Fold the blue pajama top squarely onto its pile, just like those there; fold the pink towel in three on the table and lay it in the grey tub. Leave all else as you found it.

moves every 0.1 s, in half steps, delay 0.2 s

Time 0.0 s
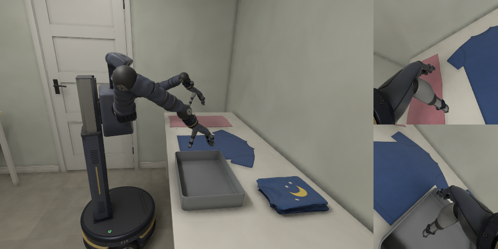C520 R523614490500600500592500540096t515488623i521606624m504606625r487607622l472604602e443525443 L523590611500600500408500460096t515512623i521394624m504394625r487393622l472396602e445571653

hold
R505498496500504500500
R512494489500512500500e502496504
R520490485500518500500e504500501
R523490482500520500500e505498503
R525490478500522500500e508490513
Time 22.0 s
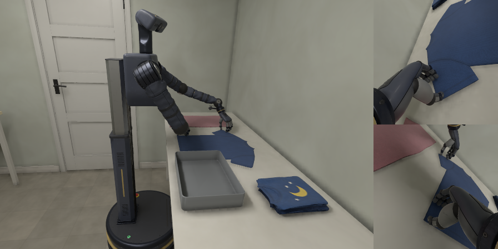C520 R497642588500600500598500518041t515519624i521575625m504575625r488575622l472577609e495596505 L581642616499600499437500577041t515481624i521426625m504425625r488425622l473422609e494568645

hold
R498500499
R498504499 L498502499
R500506500
R500506500 L500504500
hold
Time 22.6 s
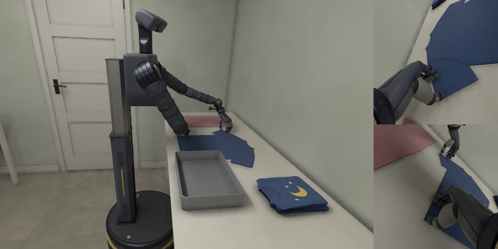C520 R497642588500600500598500518041t515519624i521575625m504575625r488575622l472577609e495596505 L581642616500600500437500577041t515481624i521426625m504425625r488425622l473422609e494569645

R500504500 L500502500
hold
L500504500
hold
R501504498
Lt500500501i500499500
hold
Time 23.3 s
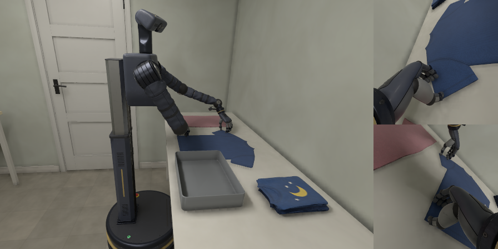C520 R497643588500600500598500518041t515519624i521575625m504575625r488575622l472577609e495596505 L581642616500600500437500577041t515481624i521426625m504426625r488425622l473422609e494569644

hold
Rt500505500i500495500m500495500r500495500l500494500 Lt500494500i500505500m500505500r500505500l500506500
R504506501 L501504498
R507506500t500505500i500495500m500495500r500495500l500494500 L503504495t500494499i500505500m500505500r500505500l500506500
R507506500t500505500i500495500m500495500r500495500l500495500 L505504493t500494499i500505500m500505500r500505500l500505500
R508506499i500495500m500495500r500495500l500495500 L505504493t500495500i500505500m500505500r500505500l500505500
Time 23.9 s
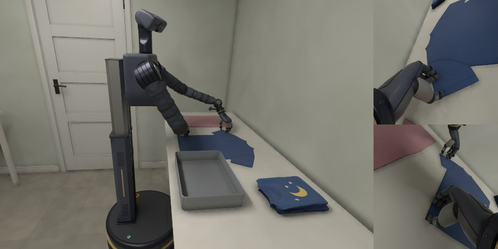C520 R498643588500600501598500518033t515522624i521570625m504570625r488570622l472572609e495596505 L581642616500600500437500577031t515477625i521430625m504430625r488430622l472428609e494569644

R510506500t501505500i500495500m500495500r500495500l500495500 L505504493i500505500m500505500r500505500l500505500
R510506500t501505500i500495500m500495500r500495500l500495500 L506504495t500497500i500505500m500505500r500505500l500505500
R507506500t501505500i500495500m500496500r500495500l500495500 L506506495t500495500i500505500m500505500r500505500l500505500
R507508500t500506500i500495500m500495500r500495500l500495500 L503506495t500495500i500505500m500505500r500505500l500504500
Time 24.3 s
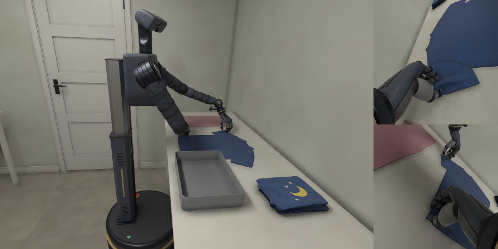C520 R499643588499600500598501518023t515526625i521564625m504564625r488564622l472565609e496595505 L582642614500600500437500577021t515472625i521436625m504436625r488436622l472435609e495569643

R510508500t500506500i500494500m500495500r500495500l500495500 L503506495t500495500i500505500m500505500r500505500l500504500
R510508500t500506500i500494500m500495500r500495500l500495500 L503506495t500495500i500505500m500505500r500505500l500504500
R510508500t501506500i500494500m500495500r500494500l500495500 L506506495t500494500i500505500m500505500r500505500l500504500
R510508500t501506500i500494500m500495500r500494500l500495500 L506506495t500494500i500505500m500505500r500505500l500505500
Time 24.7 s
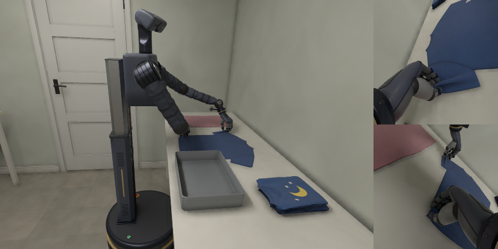C520 R500642589499600501598501518011t514531625i521557626m504558625r488558622l472559609e496595505 L583642613500600500437500577010t515467625i521443625m504443625r488442622l472440609e496569642

R510508500t501507499i500494499m500495500r500494500l501495500 L505506493t500494500i500505500m500505500r500506500l500505500
R508508499t501507500i500493499m500495500r500494500l501495500 L503506495t500493500i500506500m500505500r500506500l500505500
Rt500507500m500495500r500495500l500495500 Lt500492499i500506499m500505500r500506500l501505500
R504506498t500502500m500494500l500496500 Lt501494499i500504499m500501500l501505500
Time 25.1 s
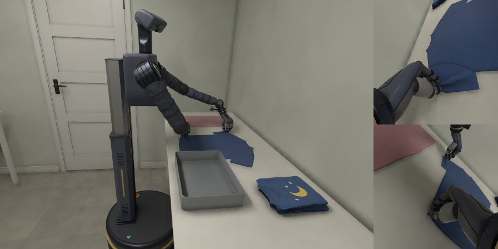C520 R501642589499600501598501518002t515536625i521551626m504553626r488550622l472553609e497595505 L583642612500600500437500577001t515464626i521447626m504448626r488449622l472446609e497569641

R504508498498500499500t501507498i500498499m500498499 Lt502482494i499509497m500505498
Rt502519494i499491497m500495497 L500506500t503470488i498515494m501508496l500502500
Rt503531488i498486494m501493496 Lt504463482i498519491m501510494
Rt505537483i498481492m501490495
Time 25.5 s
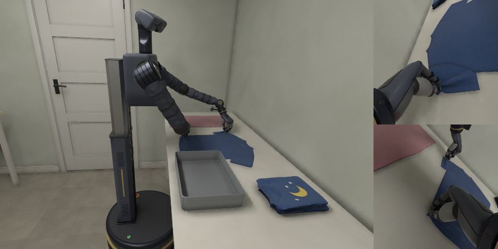C520 R502642589500600500598500518000t515536626i522551626m504552626r488547622l472549609e497595505 L583642612500600500437500577000t515462626i521449626m504450626r488453622l473451609e497569641

hold
R502506497i500482492 Li499520491m500510495
hold
hold
Rt505537483
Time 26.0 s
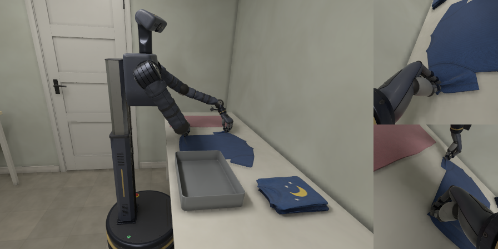C520 R502642589500600500598500518000t514537626i520550626m503552626r488547622l472549609e497595505 L583642612500600500437500577000t515461625i521448626m503449626r488453622l472451609e497569641

hold
hold
hold
hold
R503506500
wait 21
L502502501
R502500497 L501494498
R502494497e491508496 L502484497
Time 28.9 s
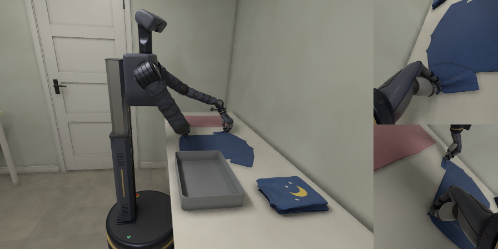C520 R502642589500600500598500518000t515538626i521551626m503552626r488547622l472549609e497595505 L583642612500600500437500577000t515461625i521448626m503450625r488453622l472451609e497569641

R502490497e485510494 L503476495
R499488494e486510492 L502472494
R499486494e490508493 L500470490
R500486493e490508493 L501472488
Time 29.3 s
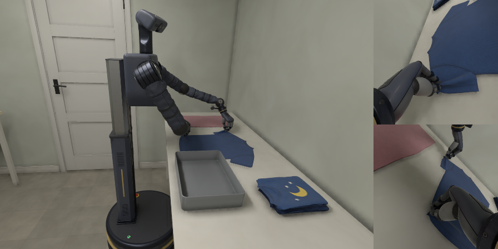C520 R502640588500600500598500518000t515538626i521551626m503551626r488547622l472549609e494597504 L584638611500600500437500577000t515461625i521448626m503450625r488453622l472451609e497567643

R500486493m501490495e489508492 L502472487500502500500
R501486491e489506492 L503472485
R501484491i498480491 L503470482
R501484488 L502470480
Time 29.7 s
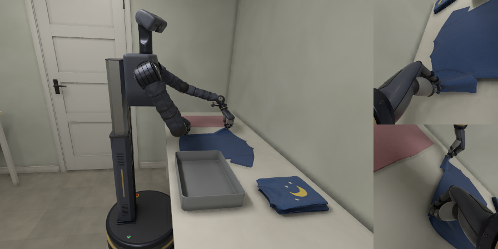C520 R502637587500600500598500518000t515539626i521551626m503550625r488547622l472549609e492598503 L584632609500600500437500578000t515460625i521448626m503450625r488453622l472451609e497565645

R501484488 L502472477
R500486486 L503472475
R501486484 L504472473
R503486482 L505472469500502500500
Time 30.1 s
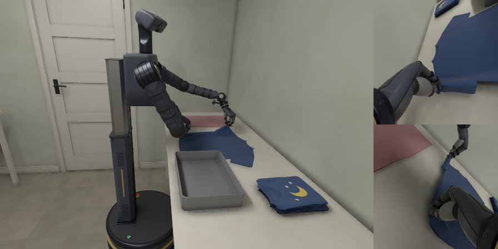C520 R502634584500600500598500518000t515539626i522551626m503549625r488547622l472549609e493598501 L585626604500600500437500578000t515460625i521448626m503450625r488453622l472451609e497563646

R501486481 L504474466
R501488481 L504476463
R502490480 L504480463500502500500
R501490481 L504484463
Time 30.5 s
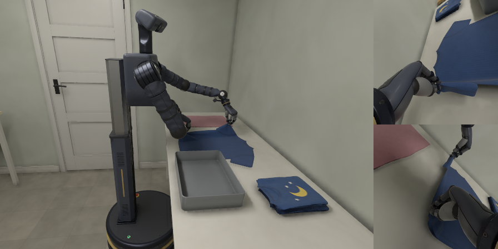C520 R502631580500600500598500518000t515539625i522551626m503549625r488547622l472549609e494599497 L586620597500600500438500578000t515460625i521448626m503450625r488453622l472451609e499561645

R502494487 L503490475
hold
hold
hold
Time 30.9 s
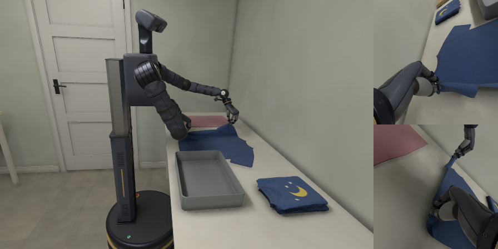C520 R503630577500600500598500518000t515539625i522551626m503549625r488547622l472549609e494599495 L586618592500600500439500579000t515460625i521448626m503450625r488453622l472451609e501561643

hold
R498500499
hold
hold
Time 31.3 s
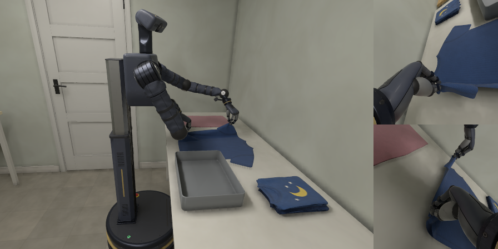C520 R503630577500600500598500518000t515539625i522551626m503549625r488547622l472549609e494599495 L586618592500600500439500579000t515460625i521448626m503450625r488453622l472451609e501561643

L500500497
R501498491 L501494484
R501496481 L504490466
R501494474 L505490455500502500500
R501496474 L506494453e518494481
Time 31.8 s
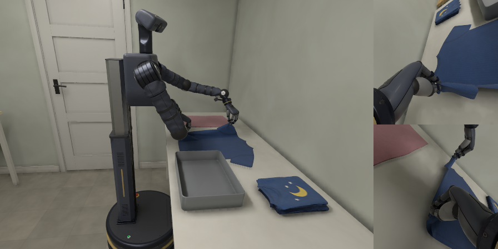C520 R503630576500600500598500518000t515539625i522551626m503549625r488547622l472549609e495599494 L586617590500600500439500579000t515460625i521448626m503450625r488453622l472451609e502561642

R502498477 L507496456500502500500
R502500477 L505500457
R502502477e509498477 L503504458
R502504477 L504508456500502500500
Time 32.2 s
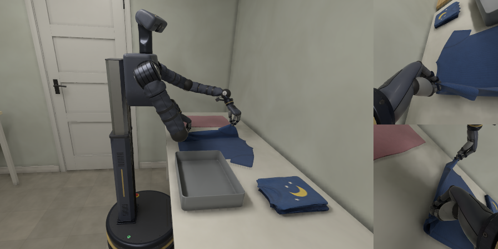C520 R503629571500600500598500518000t515539625i522551626m503549625r488547622l472549609e495599489 L588616580500600500440500580000t515460625i521448626m503450625r488453622l472451609e506560637

R502504477 L505510457
R503506478 L506514460
R502508480 L504516463
R501510481 L502518465501502498500
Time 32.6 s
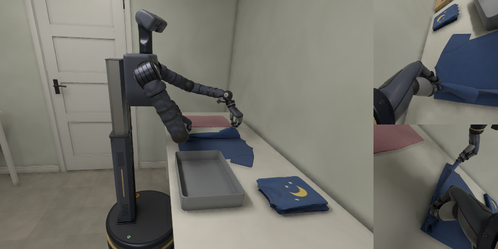C520 R504630566500600500598500518000t515539625i522551626m503549625r488547622l472549609e496599484 L588618571499600500441500581000t515460625i521448626m503450625r488453622l472451609e509561631

R501510481 L504520466
R501510481 L503522468
R501512484 L503524471
R500514486 L502526472
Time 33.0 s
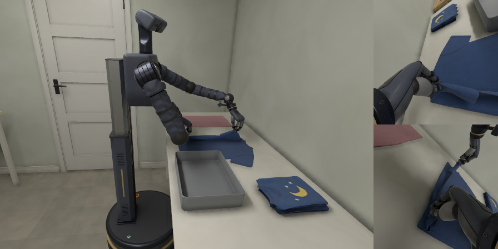C520 R504632562500600500598500518000t515539625i522551626m503549625r488547622l472549609e496599479 L589622564500600500441500581000t515460625i521448626m503450625r488453622l472451609e511564625

R500514486 L502526477498502499500
R501514488 L502528480
R501514491 L503528482
R501516491 L501528484
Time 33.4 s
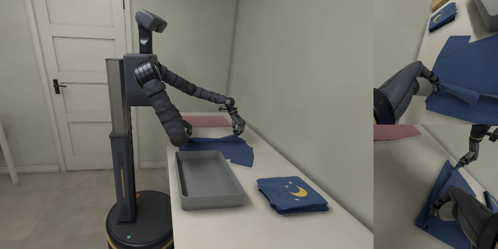C520 R504635559500600500598500518000t515539625i522551626m503549625r488547622l472549609e495599475 L590628558500600500442500581000t515460625i521448626m503450625r488453622l472451609e512566620

R500514493 L500526486500500500500
R499512494 L501526488
R499512494e503498492 L500524490
R499514494e505498493 L500524493
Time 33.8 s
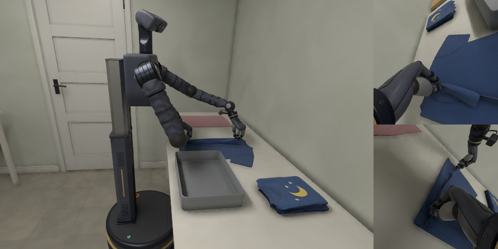C520 R504638557500600500598500518000t515539625i522551626m503549625r488547622l472549609e494599473 L590634555500600500442500582000t515460625i521448626m503450625r488453622l472451609e512569615

R501512496e501498496 L502522494
R501510498 L501520496
L501512498
R498504499
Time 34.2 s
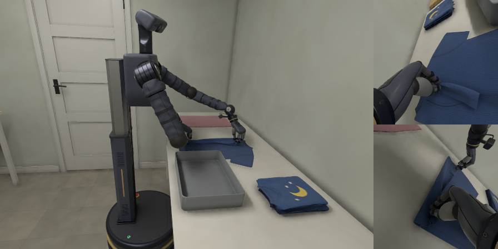C520 R504640556500600500598500518000t515539625i522551626m503549625r488547622l472549609e494599472 L590639553500600500442500582000t515460625i521448626m503450625r488453622l472451609e512570611

Rm502492496 L500500500
hold
R500500500
R500496503502500501500 L499498502
R498490506504500501500 L499494502
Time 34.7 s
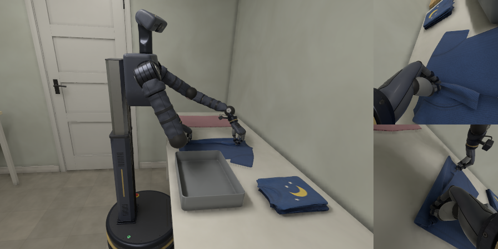C520 R504641556500600500598500518000t515539626i522551626m503549625r488547622l472549609e494599472 L590640553500600500442500582000t515460625i521448626m503450625r488453622l472451609e512570611

R499490509507500500500 L499494504
R498490513507500500500 L499494504
R497492515509500501500 L500496507
R496494517510500502500 L500496507
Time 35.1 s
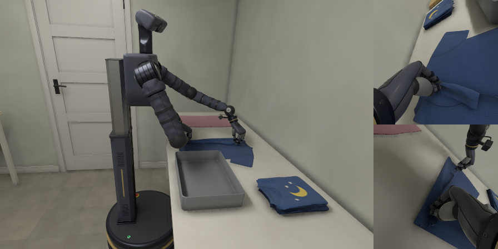C520 R504639558500600503598500518000t515539626i522551626m503549625r488547622l472549609e494599472 L590639554500600500442500582000t515460625i521448626m503450625r488453622l472451609e512570612

R497498515510500502500 L500500507
R496502517510500502500 L498502506
R497506515510500502500 L498504506
R498506513509500501500 L498504506
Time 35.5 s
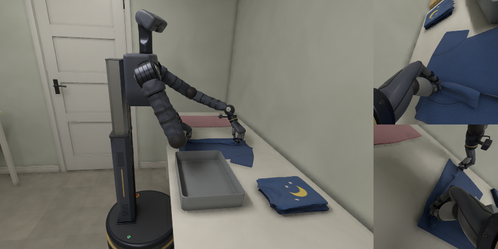C520 R503638561498599510598500518000t515539626i522551626m503549625r488547622l472549609e493600472 L590639555500600500442500582000t515460625i521448626m503450625r488453622l472451609e511570613

R499508509507500500500 L499506504
R497510508 L500506503
R498508503503500500500
R499504502502500501500
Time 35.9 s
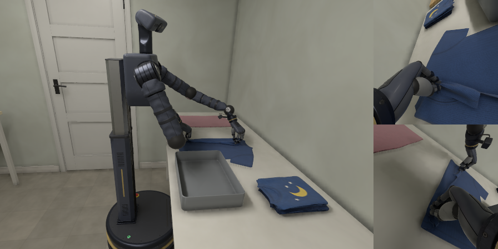C520 R503640564497599516598500518000t515539626i522551626m503549625r488547622l472549609e492600472 L590640556500600500442500582000t515460625i521448626m503450625r488453622l472451609e511571613

hold
hold
hold
hold
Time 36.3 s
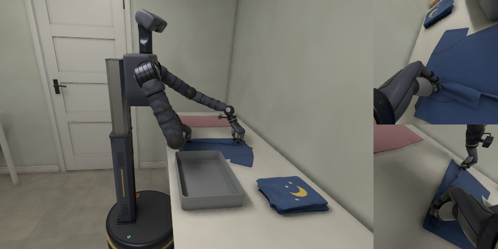C520 R503640564497599517598500518000t515539626i522551626m503549625r488547622l472549609e492600472 L590640556500600500442500582000t515461625i521448626m503450625r488453622l472451609e511571613

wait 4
Rt503532485i497483492m501494496r500502500l500502500 Lt504469485i498517492m502507496r500498500l500498500
Rt501515493i499498499m501505499r499510501l498508501 Lt502486494i499504498m501496499r499490501l498492501
Rt500492498i499512500m501513500r499520500l498519501 Lt500509499i499488500m501487500r499480500l498481501
Rt499481499i498516499m501518501r499523501l500520500 Lt499520500i498483500m501483500r499477501l500481500
Rt500477500i498518499m501515500r501513499 Lt500522500i499480499m501485500r501487499l501486499
Rt500486501i499513499m500517500r501508499l501508499 Lt500514500i499487499m500488500r501492499l501492499
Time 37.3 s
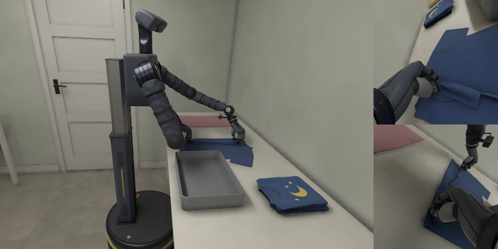C520 R503641564497599517598500518012t515534624i522561626m504561625r487565622l471565610e492600472 L590640556500600500442500582013t515467624i521439626m504439625r487435622l471435610e511571613

Rt500496501i500506500m500513500l501505500 Lt500504499i500495499m500494500l501494500
Rm500510500l501504500
Rt500501500m500500501 Lt500499500
Rm500496501
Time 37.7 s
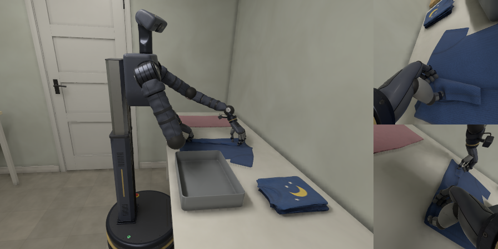C520 R503641564497599517598500518040t515521625i521573625m504578625r488573621l472574609e492600472 L590640556500600500442500582037t515479624i521427625m504428625r487427622l472425609e511571613

R500498500m500494501
Rm500496500
R500498500 L500498500
R500498500
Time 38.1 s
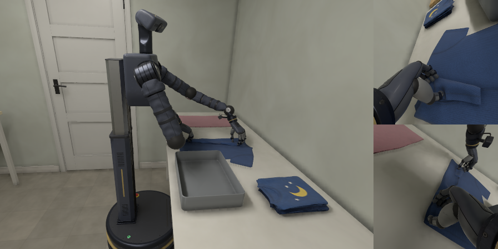C520 R503640564497599517598500518037t515521625i521573625m504573626r488573621l473575609e492600472 L590640556500600500442500582037t515479624i521427625m504428625r487427622l473425610e511571613

R500496497 L500496497
R501496496 L500496497
R502494494 L501494496
R500492493 L500492493e507490500
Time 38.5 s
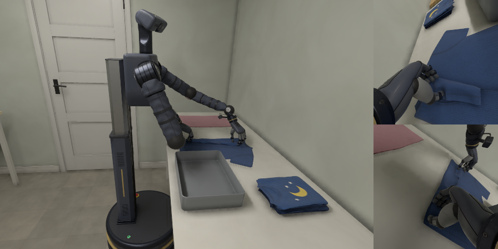C520 R503640564497598517598500518037t515521624i521573625m504572626r488573621l473575609e492600471 L590639556500600500442500582037t515479624i521427625m504428625r487427622l473425610e511570613

R500490493e509496494 L501490491
R501488491 L500486493
R502482490 L501482491
R505478489498500499500 L501476491
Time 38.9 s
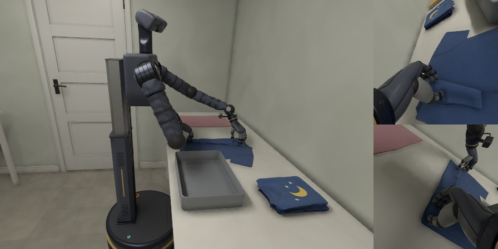C520 R503638562497598517598500518037t515521624i521573625m504572626r488573621l473575609e493599470 L590637554500600500442500582037t515479624i521427625m504428625r487427622l473425610e512569614

R506472487494500498500 L500472490
R509468484491500499500 L501468491
R512462479491500499500 L503462492
R519458472491500499500e523486494 L502458494
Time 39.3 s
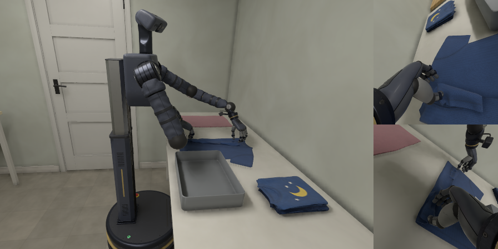C520 R504632559498599514598500518037t515521624i521573625m504572626r488573621l473575609e495599469 L590631552500600500442500582037t515479624i521427625m504428625r487427622l473425610e513567615

R524454466491500499500e528480488 L501454496
R529454459491500499500e527478482 L500450497
R532456451490500498500 L500446500
R535458446490500498500 L498450503
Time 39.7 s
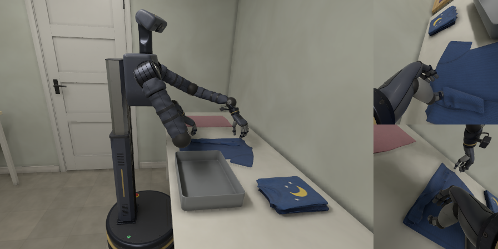C520 R509622552499600507598500518037t515521624i521573625m504572626r488573621l473575609e500595467 L591622551500600500442500582037t515479624i521427625m504428625r487427622l473425610e514563618

R535464446491500499500 L500456507
R533474452493500500500 L498466506
R525484464496500499500 L499476504
R513492482
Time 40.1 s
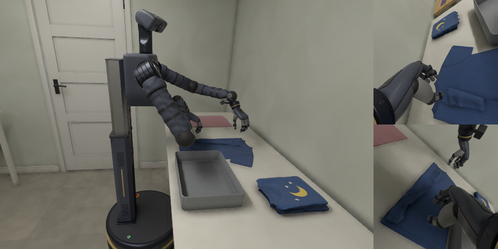C520 R517615541500600501598500518037t515521624i521573625m504572626r488573621l473575609e503590459 L590612552500600500442500582037t515479624i521427625m504428625r487427622l473425610e515559621

hold
hold
R513500495500494500500t500497500i500503500m500503500r500503500l500503500 L500500510498500499500t500497500i500502500m500503500r500503500l500502500
R526500487499488502500t500488500i500511500m500512500r500512500l500511500e515474469 L502500521495498497500t500496500i500504500m500505500r500505500l500504500
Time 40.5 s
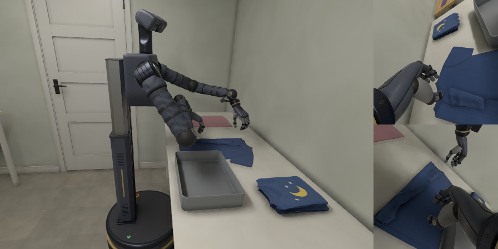C520 R518614538500600500598500518037t515521624i521573625m504572626r488573621l473575609e504589457 L591611553500600500442500582037t515479624i521427625m504428625r487427622l473425610e515559621

R533500481499484502500t500481500i500519500m500520500r500519500l500516499 L503502527492496494500t500496500r500505500
R534502482499482502500t500476500i500524500m500520501r500520500l500518496 L503502527493496493500t500496500i500503500m500505500r500505500l500504500
R536502484499480502500t500477498i500519499m500522499r500522500l500514495 L504504529493498493500t500497500i500503500m500505500r500505500l500505500
R539500486499478502500m500515499l500512494 L504504529491498491500t500497500i500503500m500505500r500505500l500505500
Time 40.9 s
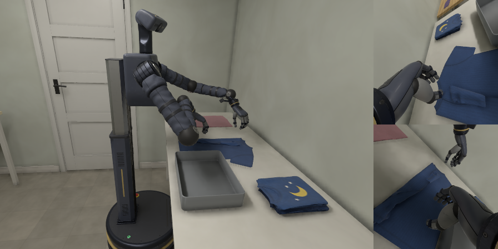C520 R525614535499600499596501528074t515502625i521593626m504591626r487591622l472593608e506583449 L591611558504600495441506580028t515475624i521431625m504433625r488432622l472429610e512560626

R541502487499478502500i500506499 L504506529491496491500t500497500i500503500m500505500r500505500l500506500e481508528
R542504488499478502500 L504506529489494492500t500496500i500503500m500505500r500505500l500506500
R541504490499476502500r500501500 L504508529489496492500t500496500i500503500m500505500r500505500l500506500
R542504493499476502500 L505510528490496490500t500496500i500503500m500505500r500505500l500505500
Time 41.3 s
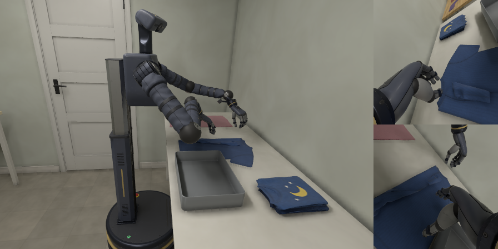C520 R533615532498600498590503544096t515488623i521605624m504606625r487606622l472603603e508576442 L592612564510599489439515578019t515471624i521435625m504439625r487439622l472436610e508563632

R545504495500474503500 L507512529490494490500t500496500i500503500
R546504498500474503500 L506512526490494490500t500496500i500503500
R544506499499474502500 L506514526490496490500t500496500i500503500
R543506505499474502500 L506516523488496489500t499496500i500504500
